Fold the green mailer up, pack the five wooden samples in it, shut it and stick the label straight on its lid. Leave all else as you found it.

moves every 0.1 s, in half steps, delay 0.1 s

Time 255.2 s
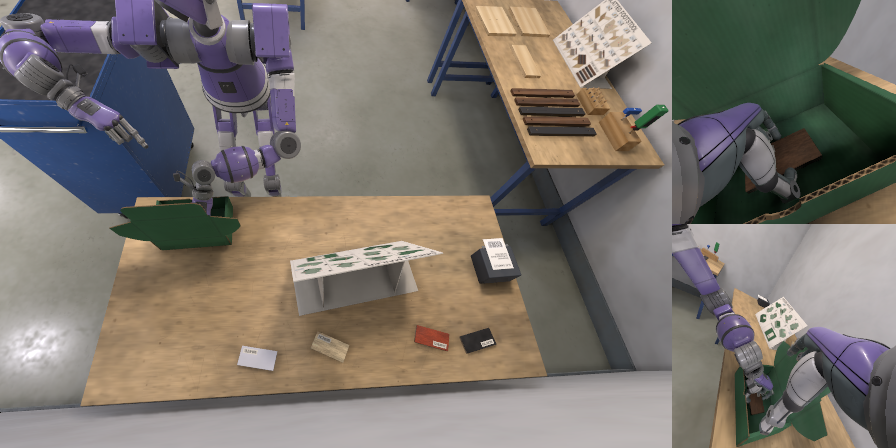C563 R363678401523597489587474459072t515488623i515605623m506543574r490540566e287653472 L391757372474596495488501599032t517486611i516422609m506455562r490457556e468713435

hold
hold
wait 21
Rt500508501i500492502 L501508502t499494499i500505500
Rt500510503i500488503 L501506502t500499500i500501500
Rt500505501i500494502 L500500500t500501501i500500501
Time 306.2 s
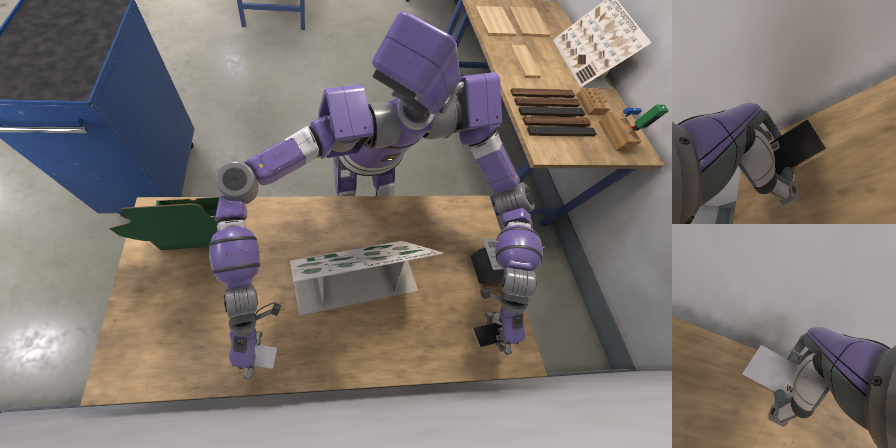C563 R459733266509600498488499401031t517517608i515580611m506544565r490541558e447666361 L635733282501600500477501597032t515485609i516421611m506456564r490458556e653696377

R543410529502492499500 L509418561503516501500e551470535
R544408529500492500500 L508416563502516499500e551464535
R547410530502492499500r499501499 L508416563502516499500
R547412530502492499500 L508414563503516501500
R547410530502492499500 L508414563503514501500
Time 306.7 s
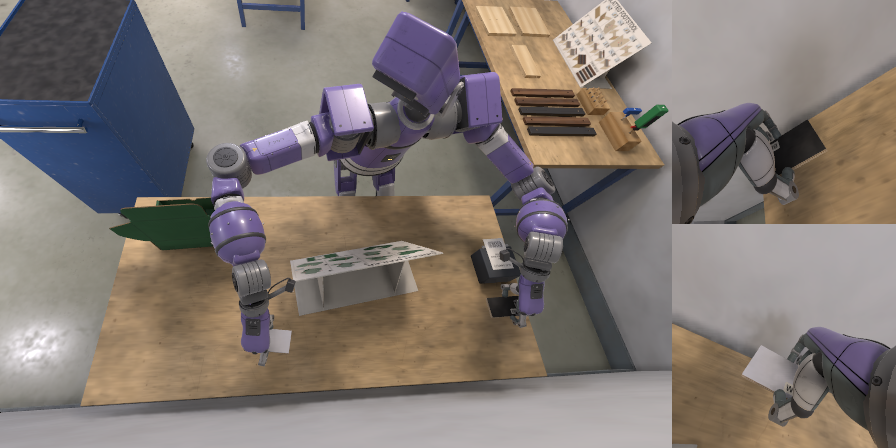C563 R471709274508600499495500400031t517517608i515580611m506545563r490542555e443659369 L637711299501600500491501600032t515485609i516421611m506456563r490458556e666688386

R544412529502492499500 L507416561501514502500
R544410529502490499500 L508416563501516502500
R545408530502490499500 L508416563503516501500
R547412530502492499500e504484488 L507420559503516501500
R546410528500492500500e508482482 L505424556502514499500
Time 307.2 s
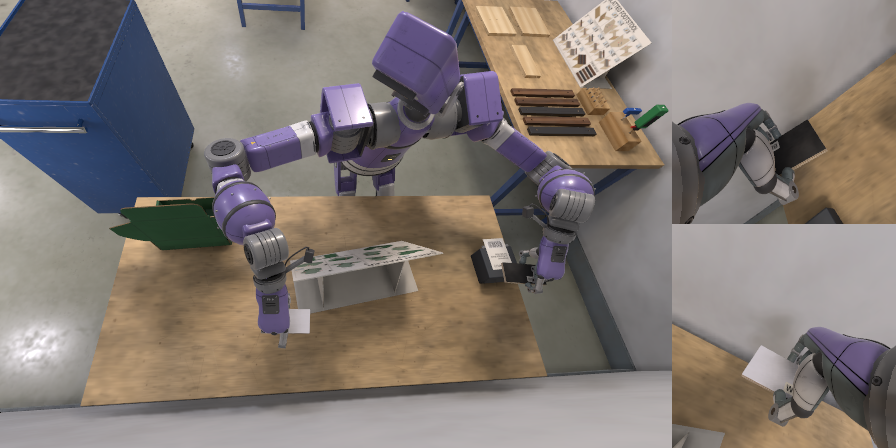C563 R483684282508600500502500400031t517517608i515580611m506545563r489543555e442656370 L640688316500600500505500600032t515485609i516421611m506456563r490458556e675679394

R547408530500492500500e511482477 L505442543500510500500
R545414530502492499500e513482472 L503466526501506502500
R544416527502492499500e518480468 L502482512503504501500
R538424522502492499500e521478469 Le501496497
R530440517502494499500
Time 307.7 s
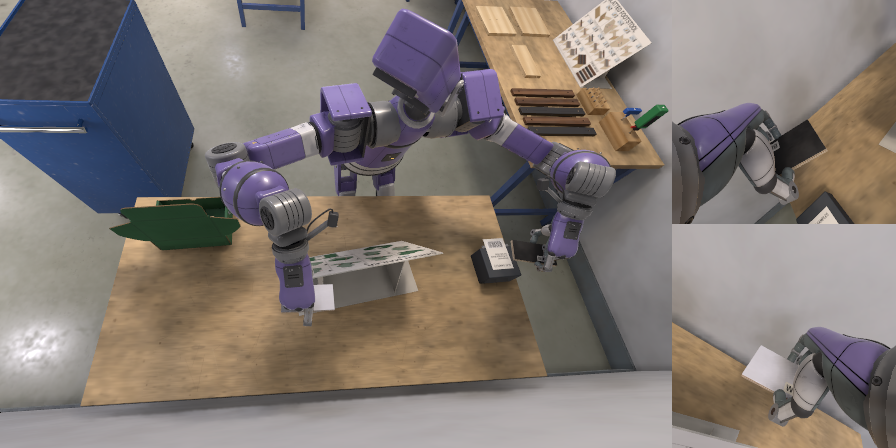C563 R495661290509600501509500400031t517517608i515580611m506545563r489543555e445651363 L640677324500600500512500599032t515485609i516421611m506456563r490458556e678672398

R519460512500496500500 Lt502489498i501510497m500499500r500499500
R509482507 L500498500
hold
R500498500
hold
